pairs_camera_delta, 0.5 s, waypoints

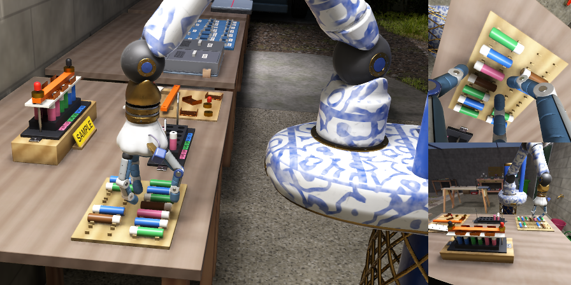R -135 93 1039, -6 92 40, -99 -9 6, 53, tips 0 -61 147, 19 11 147, -18 10 147. Base. Camera 557, 5 -92 -39

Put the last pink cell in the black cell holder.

position x=+1 y=+25 z=+9 rotation rx=+0.0 ry=-0.5 rz=-0.2 grip=+1 thumb thumb_x=+0 thumb_y=+0 thumb_z=+0 index index_x=+0 index_y=+0 index_z=+0 middle middle_x=+0 middle_y=+0 middle_z=+0 | base forward=+0 left=+0 turn_left=+0.0
